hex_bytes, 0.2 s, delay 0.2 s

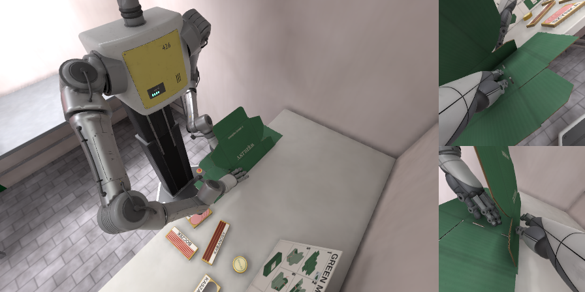R -5 905 489, -4 97 22, 79 -11 61, 40, tips 30 105 101, 30 157 101, 5 166 110, -19 156 105. L -54 935 678, 1 100 -1, -67 1 74, 39, tips 31 -106 100, 29 -156 104, 4 -165 111, -18 -155 107. Base. Camera 1723, -4 77 64, 100 5 0

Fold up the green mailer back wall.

8008048018008008009F08008008008008008008008008008008008007FA7FB802800800800C3A8008008007FE8138128008008007EF7EC7EC7FC802802
